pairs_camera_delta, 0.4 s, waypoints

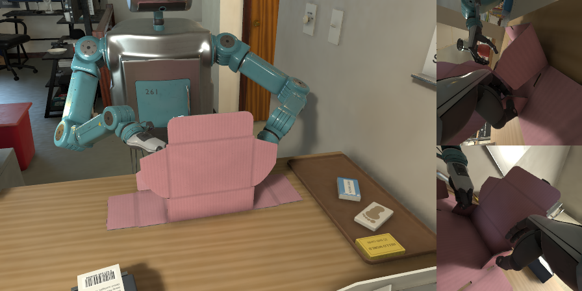R -137 83 900, 34 93 10, 62 -14 -77, 45, tips 15 17 124, 22 77 126, 4 78 125. L 79 120 959, -1 99 -10, 95 4 31, 0, tips 17 -37 105, 19 -51 108, 7 -45 63. Base. Camera 593, 1 -88 -47

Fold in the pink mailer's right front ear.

R: position x=-56 y=-42 z=+51 rotation rx=+1.7 ry=-14.1 rz=-5.8 grip=-1 thumb thumb_x=+0 thumb_y=+0 thumb_z=+0 index index_x=+0 index_y=+0 index_z=+0 middle middle_x=+0 middle_y=+0 middle_z=+0 | L: position x=+0 y=+5 z=+3 rotation rx=+0.4 ry=+0.0 rz=+0.0 grip=+1 thumb thumb_x=+5 thumb_y=-16 thumb_z=-7 index index_x=+5 index_y=+20 index_z=-21 middle middle_x=+0 middle_y=+0 middle_z=+1
